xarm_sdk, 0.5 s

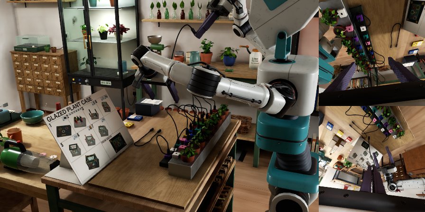R 408 28 530, 51 43 -74, -64 77 0, 4. L 502 180 288, -5 -61 -79, 100 -7 -1, 104. Base. Camera -57 1386 721, 41 -85 -33, -90 -43 -3
right.set_servo_cartesian([408.0, 28.3, 530.1, 179.8, 41.8, -140.4])
right.set_gripper_position(25)
left.set_servo_cartesian([501.7, 180.3, 287.8, -179.2, 37.6, 86.6])
left.set_gripper_position(689)
base.move(0.0, 0.0, 0.0)

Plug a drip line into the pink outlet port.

right.set_servo_cartesian([408.0, 28.4, 530.0, 179.8, 41.9, -140.4])
right.set_gripper_position(3)
left.set_servo_cartesian([511.1, 110.9, 255.2, -178.5, 49.0, 87.8])
left.set_gripper_position(267)
base.move(-0.1, 0.0, 0.0)
